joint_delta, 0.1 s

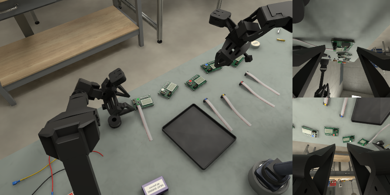R joints 62 10 85 -17 68 49, 328 -78 201, 38 15 -91, -29 96 3, 24. L joints 17 36 87 53 67 -114, 478 188 33, -19 -71 -68, 97 -25 -1, 66. Camera 1 397 700, 54 -32 -78, -56 -83 -5

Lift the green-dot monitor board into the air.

L506513489502500496500
